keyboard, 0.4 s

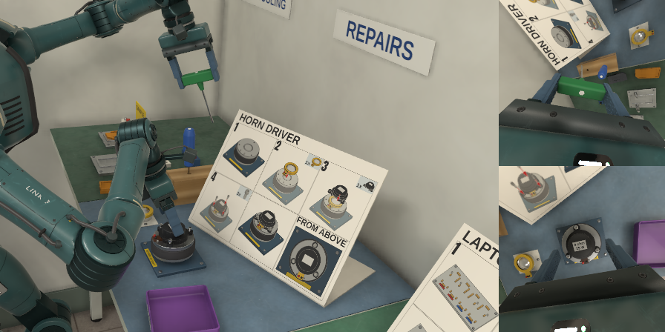R -115 606 1008, 32 94 13, 42 -1 -91, 85. L -87 370 1255, 35 94 3, -93 34 14, 75. Base. Camera 707, 4 42 91, 100 -9 0

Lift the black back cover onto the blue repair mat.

R> d1 f10 w3 q1 L> x10
